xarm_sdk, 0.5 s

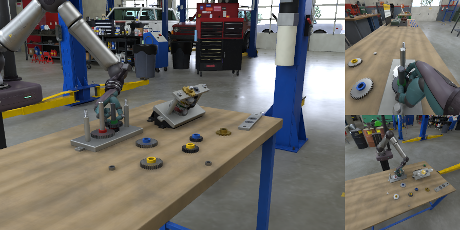R 559 154 912, 58 -15 -80, -24 -97 1, 12, tips 18 28 107, 19 64 109, 6 45 63, -10 43 56, -22 42 51. Base. Camera 1371 -670 1256, -54 80 -27, 83 56 0
arm.set_servo_cartesian([559.2, 154.2, 911.8, 179.5, -36.5, -13.6])
arm.set_gripper_position(105)
arm.move_thumb(17.9, 27.6, 107.4)
arm.move_index(18.7, 64.2, 108.6)
arm.move_middle(6.4, 44.6, 62.8)
arm.move_ring(-9.9, 43.0, 55.8)
arm.move_little(-21.8, 41.7, 50.7)
base.move(0.0, 0.0, 0.0)

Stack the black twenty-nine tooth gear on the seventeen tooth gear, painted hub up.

arm.set_servo_cartesian([560.0, 153.6, 911.4, 179.6, -36.5, -13.6])
arm.set_gripper_position(195)
arm.move_thumb(16.9, 20.7, 107.6)
arm.move_index(16.8, 70.3, 108.1)
arm.move_middle(6.5, 42.9, 71.3)
arm.move_ring(-9.9, 41.2, 61.6)
arm.move_little(-21.4, 40.0, 55.5)
base.move(0.1, 0.0, 0.0)
